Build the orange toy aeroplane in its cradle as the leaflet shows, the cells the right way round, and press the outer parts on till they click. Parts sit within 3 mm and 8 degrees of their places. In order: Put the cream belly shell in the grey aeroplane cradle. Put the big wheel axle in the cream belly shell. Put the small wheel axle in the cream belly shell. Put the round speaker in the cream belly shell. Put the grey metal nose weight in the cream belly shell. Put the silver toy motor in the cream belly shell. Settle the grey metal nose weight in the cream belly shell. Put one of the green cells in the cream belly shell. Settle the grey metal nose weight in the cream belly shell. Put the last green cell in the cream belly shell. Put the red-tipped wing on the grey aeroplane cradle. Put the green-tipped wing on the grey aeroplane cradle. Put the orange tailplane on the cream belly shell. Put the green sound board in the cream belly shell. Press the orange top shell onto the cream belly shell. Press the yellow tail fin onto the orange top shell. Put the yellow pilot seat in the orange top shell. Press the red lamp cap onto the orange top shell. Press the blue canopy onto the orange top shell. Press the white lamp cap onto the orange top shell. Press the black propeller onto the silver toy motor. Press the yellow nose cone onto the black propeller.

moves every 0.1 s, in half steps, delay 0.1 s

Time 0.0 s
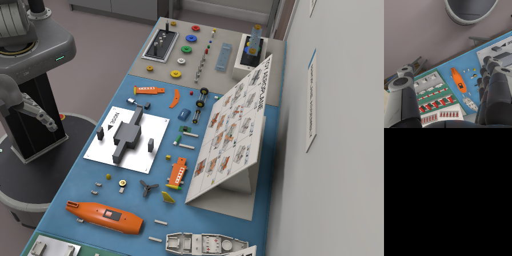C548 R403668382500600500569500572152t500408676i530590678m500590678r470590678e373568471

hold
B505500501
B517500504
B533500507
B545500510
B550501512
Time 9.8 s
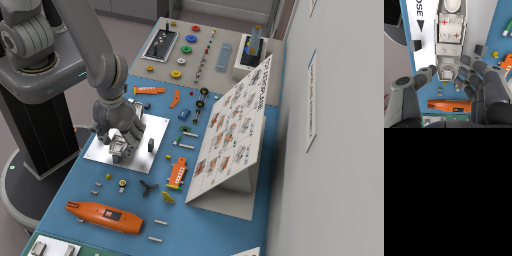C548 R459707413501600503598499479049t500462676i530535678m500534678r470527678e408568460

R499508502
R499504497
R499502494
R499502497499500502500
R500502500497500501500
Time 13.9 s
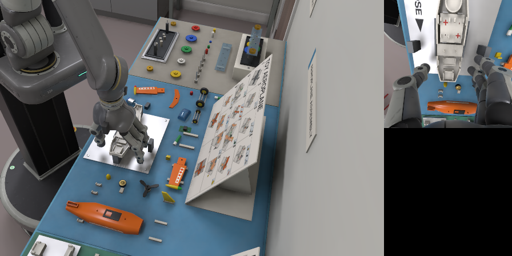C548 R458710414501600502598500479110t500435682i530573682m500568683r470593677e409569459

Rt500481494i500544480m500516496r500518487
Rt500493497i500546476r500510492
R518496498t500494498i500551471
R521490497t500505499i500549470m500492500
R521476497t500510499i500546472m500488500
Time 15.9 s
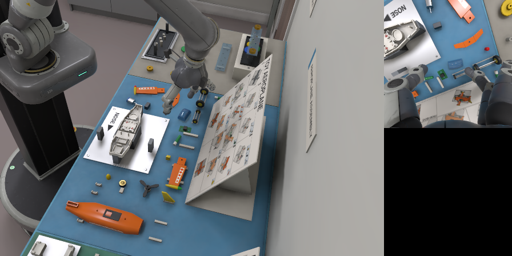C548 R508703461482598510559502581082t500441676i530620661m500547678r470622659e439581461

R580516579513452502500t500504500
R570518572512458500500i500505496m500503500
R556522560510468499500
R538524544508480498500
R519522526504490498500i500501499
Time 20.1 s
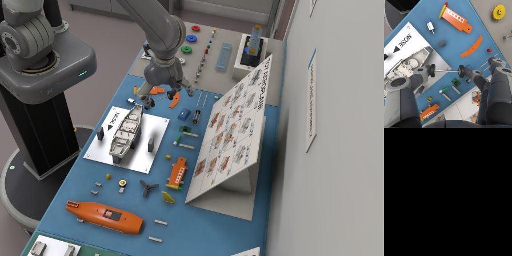C548 R483699452498598519590494543071t500451676i530599675m500545677r470596676e411568463

R420502407504560501500
R426506401506558502500
R435512398507554500500
R451520406506544502500
R465524422506532502500
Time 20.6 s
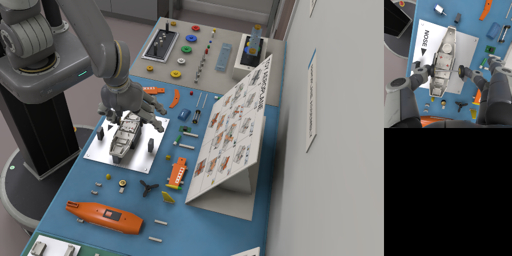C548 R465700428510597523599492492071t500451676i530598675m500545677r470594676e404567461

R482526450502520501500
R492524476500510500500
R498514492
hold
hold
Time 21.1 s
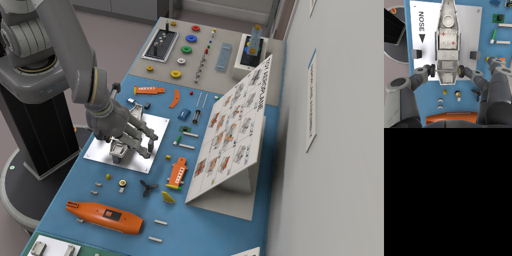C548 R460706415513596524596493474071t500451676i530598675m500545677r470594676e407569453

hold
R502504501499498504500
R504508501501496506500
R504508501501496503500
R500506500
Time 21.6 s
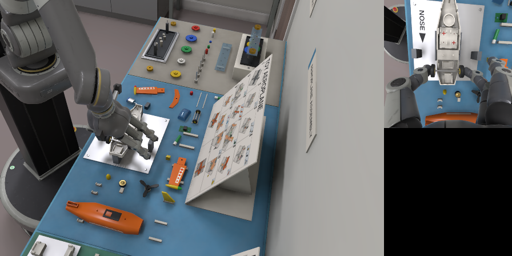C548 R460707416511596524597495476071t500451676i530598675m500545677r470594676e409570452

R498504499
R501504498
R502504501
R499504504
R499504502
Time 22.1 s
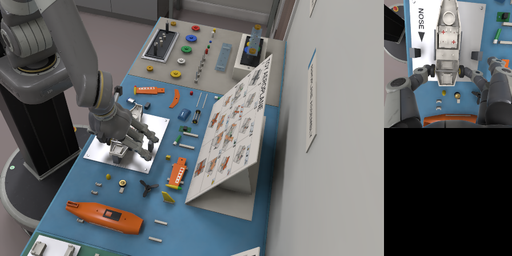C548 R460709416510596524597495477071t500451676i530598675m500545677r470594676e409570451

R501504498
R501504498
R500506500
R498506499
R498504499
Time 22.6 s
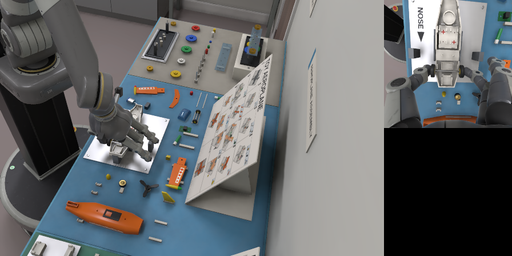C548 R460710416510596524597496477071t500451676i530598675m500545677r470594676e410571451

R500502500
R500502500
hold
hold
hold
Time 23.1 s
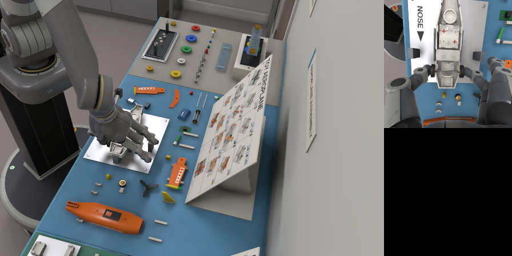C548 R460711415510596524597495477071t500451676i530598675m500545677r470594676e411571450

Rt500508499m500488498
Rt500501500m500499500
Rt500498500m500501501
Rt500497500m500502501
Rt500496500m500503501
Rt500496500i500508496m500504501r500509496
Rt500497500i500515491r500519490
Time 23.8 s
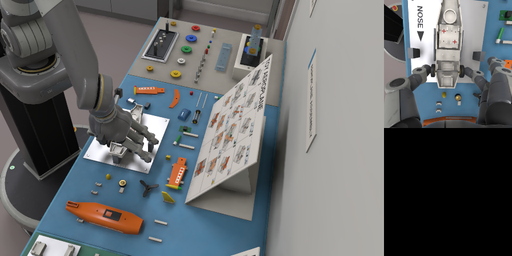C548 R460711415510596524597495477079t500447676i530599675m500549678r470595675e410571450

Rt500498500i500516490r500518490
Ri500513491r500516490
Ri500512491m500501500r500513491
Rt500501500i500510492r500510492
Ri500507494r500508494
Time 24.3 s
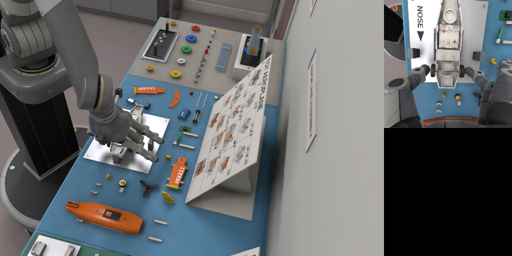C548 R460711415510596524597495477083t500445676i530621661m500551678r470620661e410571450

Ri500504496
hold
R500496500i500503497
R500490500i500505496
R500482500
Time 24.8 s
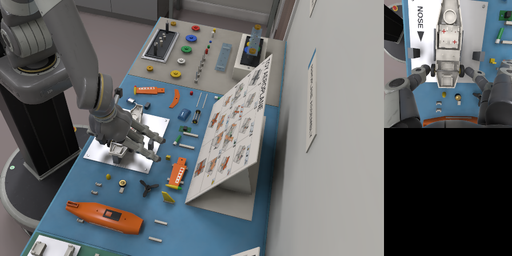C548 R460710415510596524597495477083t500446676i530621660m500552678r470625657e410571450

R499474502i500503497
R500474500
R500482500
R500490500
hold
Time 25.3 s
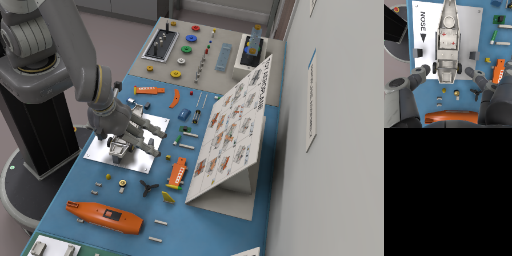C548 R460704415510596524597495477083t500446676i530625657m500552678r470625657e407569454

hold
hold
R504494512500492500500t500508496m500492495
R513488528498480499500t500503499m500497499
R533488552494464498500t500507500i500497503m500490500r500498502
R554492571491450499500t500505496i500500501m500495495r500500499
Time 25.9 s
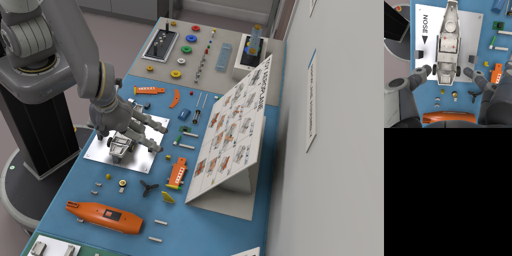C548 R461703418509597524599495484073t500450674i530625657m500546676r470625657e407569455

R573496579491438499500t500506500i500499501m500493499r500499500
R584500576492430497500t500509499i500497502m500489498r500497502
R593504570495426497500t500502497i500501499m500501500r500503497e558516502
R596506565496426499500t500505498i500501499m500494497r500504497
R601508561497426501500t500508497i500499500m500490495r500501499
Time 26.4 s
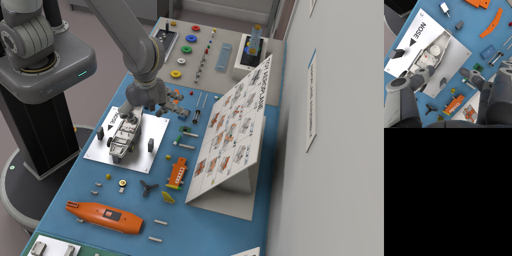C548 R481702438497598519590494543055t500458673i530619662m500536674r470618663e416570459

R603512555500428500500t500498499i500504496m500504500r500505495
R606518550503432502500t500502498i500502498m500499499r500502498
R605524547503436502500t500495497i500508493m500510499r500505496
R594532540504448501500t500499499i500506495m500500498r500501499
R573536531503460499500t500504499i500501499m500493497r500494505
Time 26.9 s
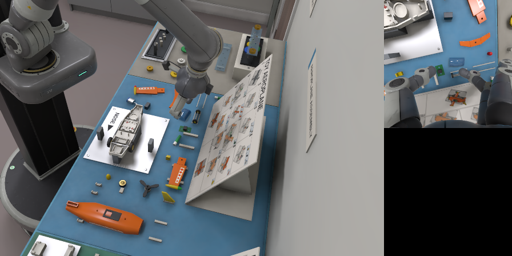C548 R510706453484598513542495590052t500461669i530619662m500536671r470623658e440583455

R543534518501478498500t500497500i500504496m500503500r500501499
R518528509501492498500t500497499
R503514502
R500504500m500504500
hold
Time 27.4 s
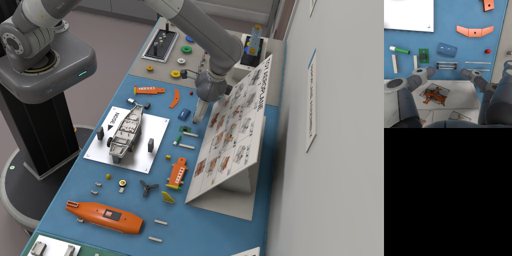C548 R521714458481598511523493597059t500458668i530624657m500540670r470624657e451593455

hold
R498498499500500500500
hold
R500506500
R498516499
R497524501
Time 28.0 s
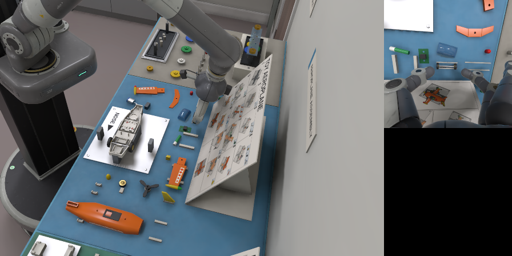C548 R520715458481598511523493597061t500457668i530625657m500541670r470625657e451593454

R496526502
R495524504
R496516502
R497508501
hold
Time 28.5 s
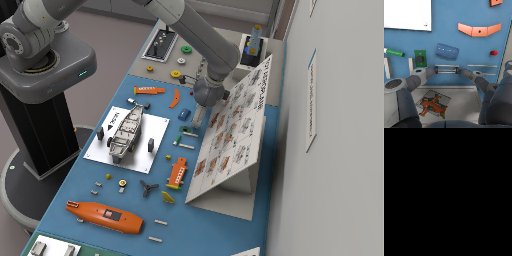C548 R520720459481598511524494597061t500457667i530625657m500541670r470625657e453595454

hold
R499496502501500496500
R498484499500500488500t500499501
R499470497497500479500t500499501
R497464498496500473500
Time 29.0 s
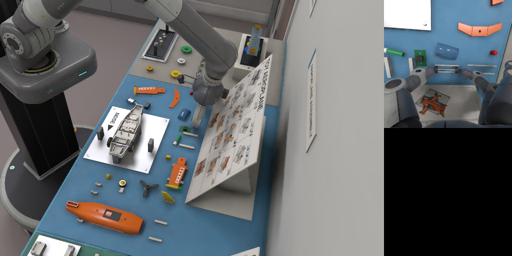C548 R520718458487599510523494597062t500457668i530625657m500541670r470625657e448589455

R493474500495500478500
R493490500497500486500
hold
hold
hold
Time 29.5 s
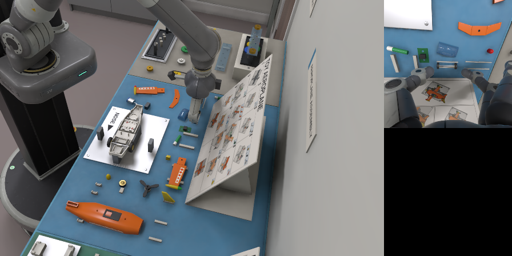C548 R519714458501600507522493597062t500456668i530625657m500541670r470625657e441583456

R500512500
R501522498
R500528500
R499526502
R499520502
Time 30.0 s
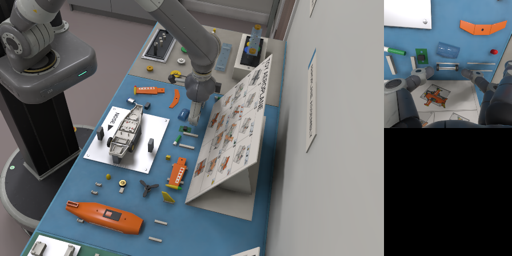C548 R519718458501600507522493597062t500456668i530625657m500541670r470625657e443585456

R500512500
hold
R500506500
R500506500501498498500
hold
